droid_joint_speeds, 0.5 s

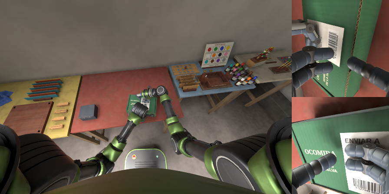R joints -12 11 85 61 -70 105, 558 30 91, 10 41 -90, -18 -89 -43, 11, tips 0 -14 130, 12 15 131, -12 14 131. L joints -35 -6 113 0 -105 27, 454 7 104, 65 -11 -75, -74 9 -66, 18, tips 0 18 129, 12 -17 130, -12 -17 131. Torso joints 670. Base. Camera 103 -2 881, 52 -1 -85, -2 -100 0

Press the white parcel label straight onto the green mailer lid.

[-0.15, -0.12, 0.15, -0.05, 0.11, 0.10, 0.89, 0.000, 0.000, 0.000, 0.000, -0.002, 0.000, 0.000, -0.004, -0.001, 0.49, -0.51, 0.38, -0.05, 0.50, -0.49, 0.85, 0.000, 0.000, 0.000, 0.000, 0.000, 0.000, 0.000, 0.000, 0.000, 0.001, 0.000, 0.000, 0.000]
